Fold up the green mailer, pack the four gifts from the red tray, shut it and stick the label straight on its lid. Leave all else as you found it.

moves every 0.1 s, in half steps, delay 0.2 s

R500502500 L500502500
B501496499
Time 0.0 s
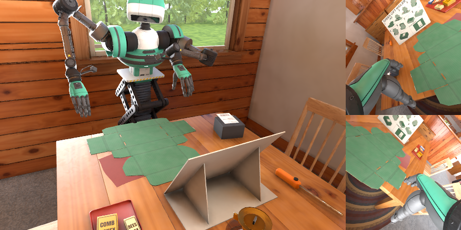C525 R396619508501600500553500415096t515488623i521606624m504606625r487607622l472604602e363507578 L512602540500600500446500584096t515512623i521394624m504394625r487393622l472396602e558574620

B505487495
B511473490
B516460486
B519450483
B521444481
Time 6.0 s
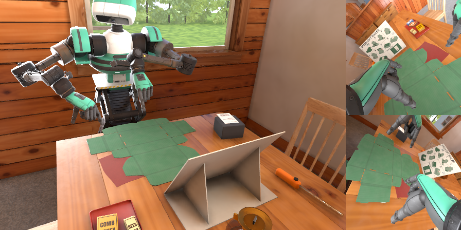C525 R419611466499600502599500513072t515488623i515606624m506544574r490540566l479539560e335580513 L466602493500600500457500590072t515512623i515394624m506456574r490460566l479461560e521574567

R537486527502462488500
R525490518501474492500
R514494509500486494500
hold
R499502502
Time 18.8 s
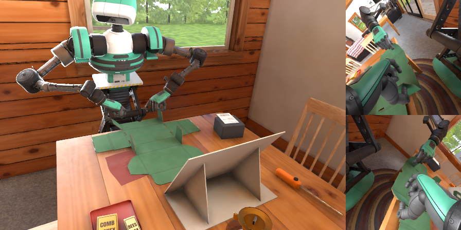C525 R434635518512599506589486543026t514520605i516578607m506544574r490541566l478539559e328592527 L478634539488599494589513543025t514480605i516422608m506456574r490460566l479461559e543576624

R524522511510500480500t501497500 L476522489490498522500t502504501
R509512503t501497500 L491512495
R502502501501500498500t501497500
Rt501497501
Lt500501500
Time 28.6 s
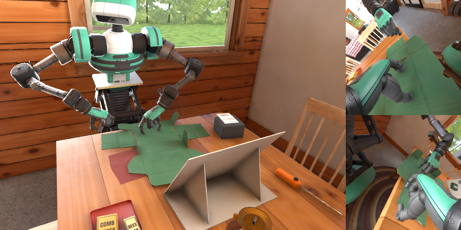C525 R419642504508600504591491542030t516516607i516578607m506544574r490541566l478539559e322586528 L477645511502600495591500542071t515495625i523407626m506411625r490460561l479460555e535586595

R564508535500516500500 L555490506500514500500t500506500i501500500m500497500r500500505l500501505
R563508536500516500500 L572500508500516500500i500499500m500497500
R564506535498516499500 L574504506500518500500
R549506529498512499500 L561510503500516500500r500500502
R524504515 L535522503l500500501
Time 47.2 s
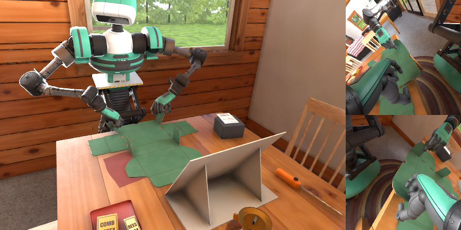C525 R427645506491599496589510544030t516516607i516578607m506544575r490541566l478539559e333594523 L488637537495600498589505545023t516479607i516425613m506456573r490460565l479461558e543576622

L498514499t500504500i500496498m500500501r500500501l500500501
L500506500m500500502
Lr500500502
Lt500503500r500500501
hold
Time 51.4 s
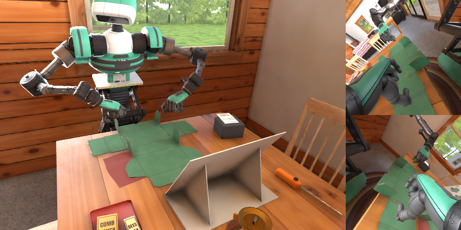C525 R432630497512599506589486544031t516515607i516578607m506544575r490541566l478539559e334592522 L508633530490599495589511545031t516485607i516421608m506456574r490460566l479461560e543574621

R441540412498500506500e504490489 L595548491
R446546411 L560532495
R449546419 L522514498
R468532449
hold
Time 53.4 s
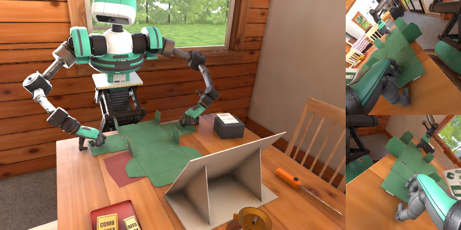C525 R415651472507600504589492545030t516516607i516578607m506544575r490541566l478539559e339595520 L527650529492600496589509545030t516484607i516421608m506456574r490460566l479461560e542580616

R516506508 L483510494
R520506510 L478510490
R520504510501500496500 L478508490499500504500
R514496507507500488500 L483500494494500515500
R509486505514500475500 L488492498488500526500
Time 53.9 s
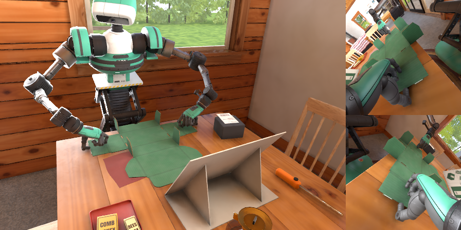C525 R418650474508600503589492545031t516515607i516578607m506544575r490541566l478539559e340595520 L524650527493600496589509545032t516486607i516421608m506456574r490460566l479461560e541580616

R507476505518498468500 L490482498486502533500
R507468505518498464500t499504498 L493472497482502536500t500496499
R509464505518498464500t499505498 L489462496482502538500t499495498
R512462509518500464500t499506497 L487460495482500538500t499493497
R517464511518498464500t499507497 L481464493482500536500t498492497e496508500
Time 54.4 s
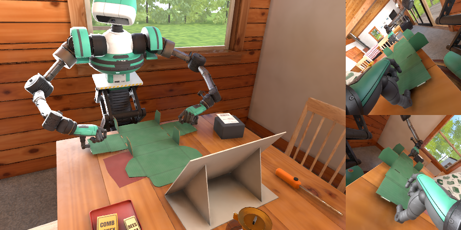C525 R419644474532593516583464542035t517511609i516578607m506544575r490541566l478539559e340598521 L523644527468593484583536543035t517489609i516421608m506456574r490460566l479461560e540583618

R517472511516498468500t499506497 L482470491484502532500t498493497
R523480513513498477500t499505498 L475478486487502523500
R529488515 L470486484
R534490517 L464488482
R531480514500500500500t499499500e495494496 L468480484502500501500t499501500
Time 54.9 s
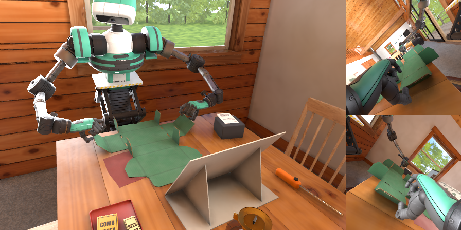C525 R423635477552582526573442537027t516519606i516578607m506544575r490541566l478539559e342600523 L518635525449582474573558537027t515481606i516421608m506456574r490460566l479461560e539585618

R532472518499500502500t499498500 L467472486501500498500
R535466520499500504500 L463468484501500496500t500502501
R541462522499500504500t500498500 L461460479501500496500
R545462523497500503500t500498500 L455460477501500496500t501502501
R547464524497500503500 L453464476501500496500
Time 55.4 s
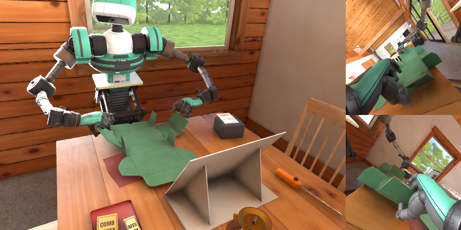C525 R432627481549583525574444537029t515517606i516578607m506544575r490541566l478539559e341599522 L510627520450583475574556538029t515483607i516421608m506456574r490460566l479461560e540583618

R537470520498502506500l501500500 L462470482502500494500
R494486498493502512500t501499500 L505488504507500488500t500501500e510474502
R448500474490500522500 L552502528512500479500
R425506461488500527500 L573506538514500473500
R426504464485500529500 L571504537515500471500
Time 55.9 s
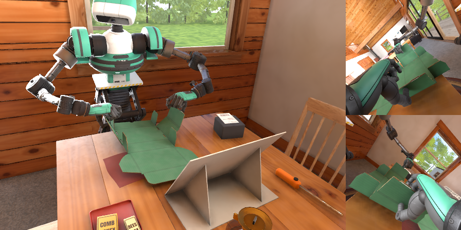C525 R434622482541589520579454540031t516515607i516578607m506544575r490541566l479539559e340596520 L508622520459589480579546540031t516485607i516421608m506456574r490460566l479461560e542578618

R430504465485500529500e474458490 L570504535515500471500
R437502468485500529500 L563504532515500471500
R459502478491502518500 L540502519509500482500
R486502493497500507500
L502502501
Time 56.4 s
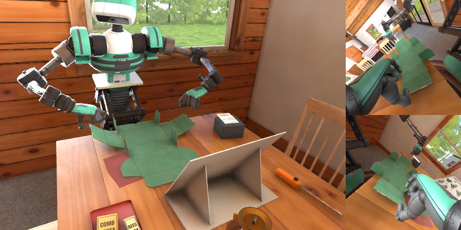C525 R417622473519598509587478544031t516515607i516578607m506544575r490541566l479539559e334587518 L525623528481598490587522545031t516485607i516421608m506456574r490460566l479461560e544572621

hold
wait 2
Lt500500501i500499502m500500501
Lt501504508i500494510m499499512
Lt503512515i502483516m498486535
Lt499522514i504478513m499463546
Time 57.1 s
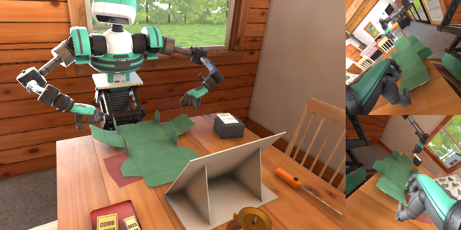C525 R417623473518598510587479544031t516515607i516578607m506544575r490541566l479539559e335587518 L525623528481598490587521545033t516486610i516419612m506457577r490460566l479461560e544572622

Lt498521507i507483505m501443536
Lt499513502i506492501m502458517
Lt499505500i504497500m501474502
Lt500503500m500488499
Lm500493499
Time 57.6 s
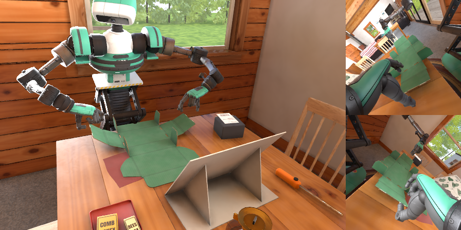C525 R417622473518598510587479544031t516515607i516578607m506544575r490541566l479539559e335587518 L525623528481598490587521545096t516511623i523395624m506401626r490460566l479461560e544572622

hold
Rt500500501i500501502
Rt501496508i500507510m500501511
Rt502488515i502517517m499514535
Rt498478515i505523514m499537547
Rt498478508i507517506m501557536
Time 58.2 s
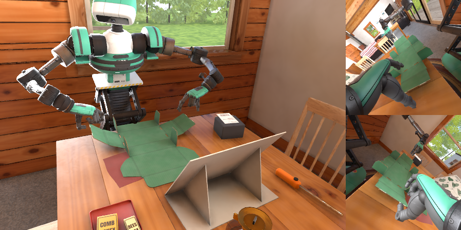C525 R417623473518598510587479544036t517513612i516583615m506543582r490541566l479539559e335587518 L525623528481598490587521545096t516512623i524395625m506394625r490460566l479461560e544572622

Rt499486501i506506501m502548515
Rt500494499i503503500m501528502
hold
hold
Rm500501500
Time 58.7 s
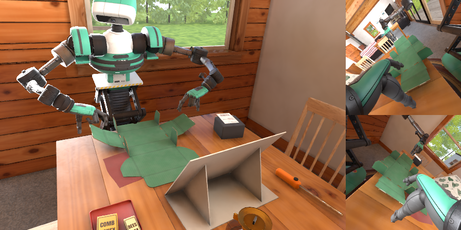C525 R417623473518598510587479544096t516489623i523605625m506604626r490541566l479539559e335587518 L525623528481598490587521545096t516512623i524395625m506394625r490460566l479461560e544572622

hold
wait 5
R536492488t499506502i500498501m500499500 L459494489t499494502i500502501m500502500
R572482473t499512502i500492501m500493500 L420486479t499488502i500508501m500507500
R593484468499502504500t500516501i500488501m500489500 L401482474501502498500t500485501i500512501m500512500
R592494466498502510500t500511500i500489500m500489500 L402486476t500489500i500511500m500512500e500500477
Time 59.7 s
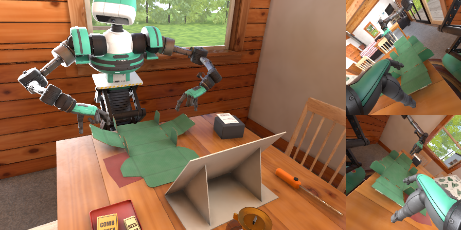C525 R424621471518598510587479544094t515493625i523601626m506604626r490541566l479539559e341588514 L517621526481598490587521545094t515507624i524399626m506397625r490460566l479461560e544573621

R593508468500504517500t500508499i500490499m500489499 L399490479500500496500t500492499i500510499m500512500
R593520468501504522500t500509500i500490500m500488500 L397494483499500491500t500490500i500510500m500512500
R594530467499504525500t500513500i501489500m500488500 L395500484500502489500t500486500i500511500m500512500
R587532468497504525500t500512500i501488500m500488500 L395504484499502487500t500487500i500512500m500512500
R556522480498502516500t500510500i500489500m500488500 L396508487499502487500t500490500i500512500m500512500
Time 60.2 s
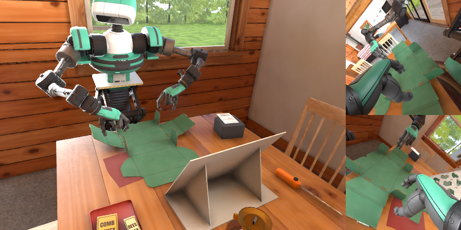C525 R447623462503599511590493542057t515512625i523583626m506585625r490541566l479539559e369585504 L491618521487599491589515544056t515488625i524417626m506417625r490460566l479461560e543574612

Rt500509500i500488500m500488500 L395508489499502487500t500491500i500512500m500512500e487506438
Rt500507500i500494500m500493500 L393508490497502486500t500498499i500502499m500502499
R496502499t500503500i500495500m500495500 L393508490495502485500t501484496i499508498m500508497r500500498l500500498
Rt500501499m500499499 L394510492490500486500t500498500i500502500m500503500r500500499l500501500
Rt501508498i499494499m500495499r500500498l500500499 L396514493486500486500t500499501r500500501
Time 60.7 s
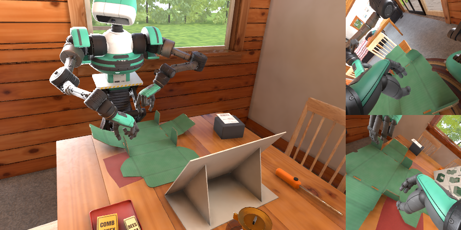C525 R454626460495599510591500542029t515525625i524569626m506570625r490541566l479539559e380582503 L464620517500599490591504542029t515474623i523431625m506430624r490460566l479461559e538578596

Rt500502500i500499500m500499500r500499500l500499500 L396518498480500486500t501493499i500504500m500503500r500500499l501500500
Rt500506499i500497499m500497500r500500499l500500499 L397520502473500486500t500501500i501500500m500500501r500500501l501500500
Rt500497501i500503500m500501501r500500501l500500501 L396520504470500484500i500499500
L402518504471500487500m500498501r500500501l500500501
L437512502479500492500t500503501
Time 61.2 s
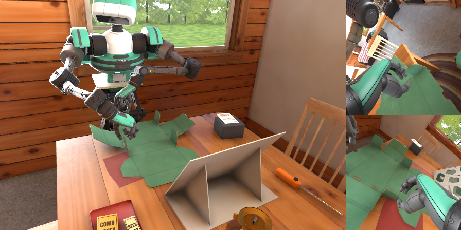C525 R454626460496599510591500542021t515530624i524565625m506566625r490540565l479539559e380582503 L437624516513595471591500542022t515471623i524434625m506433625r490460566l479461559e527585579

L476506502
hold
hold
hold
R500532504t500503500i500498500m500497500 L501528498t500497500i500502500m500503500e501502503
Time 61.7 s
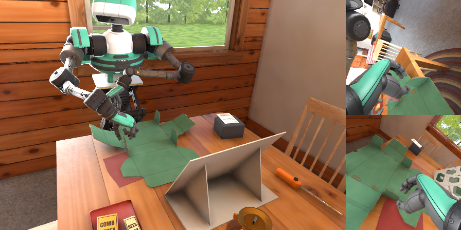C525 R454626460496599510591500542026t515527624i523568625m506567625r490540566l479539560e380582503 L429625516517591463591500542026t515474624i523433625m506433626r490460566l479461560e521588575

R504560508t500506500i500496500m500495500 L501552496t500495500i500504500m500506500e499510508
R506570507i500496500m500495500 L503560497t500495500i500504500
R506556502t500505500i500496500m500494500 L504550500t500495500i500504500m500506500
R501536503t500504500i500496500m500494500 L502530501t500496500i500504500m500506500
Rt500504500i500496500m500494500 L499512502t500496500i500504500m500506500
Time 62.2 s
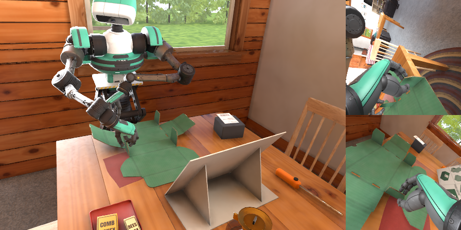C525 R455638461496599510591500542015t515532624i523563625m506562626r490540566l479539560e382585505 L430636515517591463591500541015t515468624i523437625m506439626r490460566l479461560e521591577

R500502500t499504500i500495500m500494500 Lt500496500i500505500m500506499
Rt499505500i500495500m500494500 Lt500495500i500505500m500506499
Rt500505500i500495500m500494500 Lt499495500i500505500m500505500
Rt500501500i500495500m500499499 Lt499495500i500505500m500501500
Rt500500499i500495500 Lt500500499i500505500
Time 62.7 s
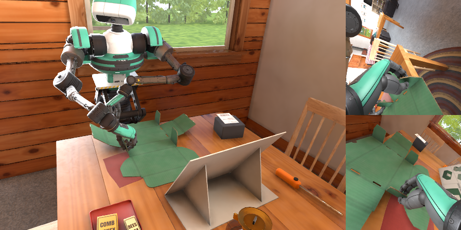C525 R455639461496599510591500542002t515537625i523556625m506554626r490540566l479539560e382586506 L430637515517591463591500541002t515463625i524444625m506447626r490460566l479461560e521592577

Rt501508498i500498499m500495498 L501500498t500493498i500502499m500505498
R500504500t502520493i498494497m499489496r500500498l500500498 L504496495498500499500t502482493i498506497m499511495r500500498l500500498
Rt503530487i497489494m499485493r500500497l501500497 L506492489494498498500t503471487i497511494m499515492r500500497l501500497
Rt504532485i497487494m498483491 L508490484493498497500t504469485i497513494m498516491r500500497
R500504500m500483490r500500497l501501497 L510488478493500497500r500500497l501499497
